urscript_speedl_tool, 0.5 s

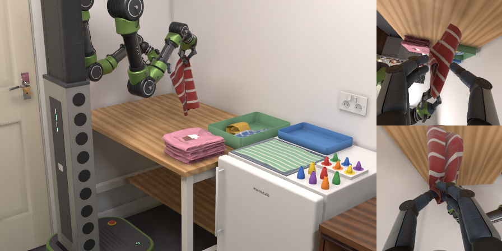R -13 586 2735, -13 83 54, -88 16 -45, 0, tips 0 -8 145, 12 3 147, -12 3 147. L -132 684 2863, 48 61 -63, 75 8 66, 40, tips 0 29 145, 12 -28 147, -12 -28 146. Base. Camera 956, 0 33 94, 100 0 0

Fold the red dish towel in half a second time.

speedl(in_tool([0.001, 0.000, 0.000, 0.00, 0.00, 0.00]), a=5) # right
rq_move(255) # right
set_thumb([0.000, 0.000, 0.000]) # right
set_index([0.000, 0.000, 0.000]) # right
set_middle([0.000, 0.000, 0.000]) # right
speedl(in_tool([-0.048, -0.012, -0.003, -0.01, 0.09, 0.04]), a=5) # left
rq_move(175) # left
set_thumb([0.000, 0.000, 0.000]) # left
set_index([0.000, 0.000, 0.000]) # left
set_middle([0.000, 0.000, 0.000]) # left
set_base([0.000, 0.000, 0.000])
